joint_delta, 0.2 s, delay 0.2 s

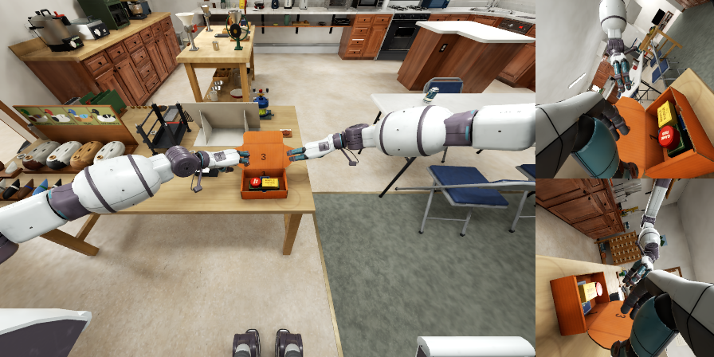R joints 102 46 -127 87 10 39 16, 721 -138 979, 52 50 -69, -46 85 26, 50, tips 21 23 153, 30 93 154, 6 93 154. L joints 57 57 -69 109 67 -20 -31, 669 132 966, 52 -18 -83, -25 90 -36, 50, tips 21 -23 153, 30 -94 154, 6 -94 154. Torso joints 559. Base. Head 0 50. Camera 119 0 1535, 64 0 -77, 0 -100 0

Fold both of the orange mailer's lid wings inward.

R497494506485496510507501t500500500i500500500m500500500 L505508513457875473044499t500500500m500499500 B500500500
